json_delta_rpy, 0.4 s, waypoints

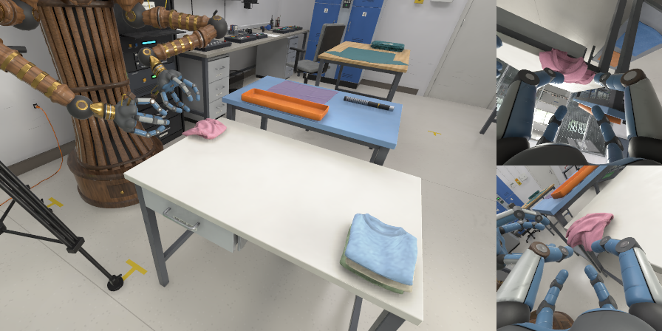R 716 79 765, 13 93 -34, 21 -36 -91, 39, tips 0 -30 178, 45 0 179, 0 29 178, -48 0 179. L 641 240 782, 75 29 -60, -65 15 -74, 84, tips 0 52 179, 52 0 179, 0 -52 178, -52 0 179. Base. Camera 1686 -264 1231, -62 54 -57, 62 78 6

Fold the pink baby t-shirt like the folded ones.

{"right": {"position": {"x": -0.3, "y": 0.1, "z": -0.2}, "thumb": {"thumb_x": 0.0, "thumb_y": 0.0, "thumb_z": -0.1}, "index": {"index_x": 0.7, "index_y": 0.0, "index_z": 0.8}, "middle": {"middle_x": 0.0, "middle_y": 0.1, "middle_z": 0.0}, "ring": {"ring_x": 0.1, "ring_y": 0.0, "ring_z": -0.1}}, "left": {"position": {"x": -23.1, "y": -5.9, "z": -59.2}, "rotation": {"roll": 3.5, "pitch": -27.2, "yaw": 2.4}, "thumb": {"thumb_x": 0.0, "thumb_y": 0.1, "thumb_z": -0.1}, "index": {"index_x": 0.5, "index_y": 0.0, "index_z": 0.4}, "middle": {"middle_x": 0.1, "middle_y": 0.3, "middle_z": 0.1}, "ring": {"ring_x": -0.3, "ring_y": 0.1, "ring_z": 0.4}}, "base": {"forward": -0.1, "left": -0.1, "turn_left": 0.0}}
